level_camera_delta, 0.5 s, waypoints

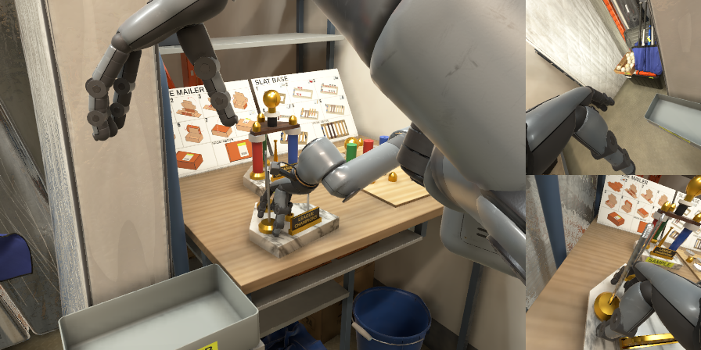R 6 463 842, -31 94 -13, -27 4 96, 50, tips 16 2 123, 28 94 124, 6 44 73, -13 40 66. L -98 101 412, 1 100 1, 100 -1 6, 96, tips 17 13 122, 29 -106 123, 6 -107 125, -18 -107 121. Base. Camera 509, -1 38 93, 100 3 0

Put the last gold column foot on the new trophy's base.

R508323508500501500492t501504500i499493501m500500501r500500500 L500500500 B500500500
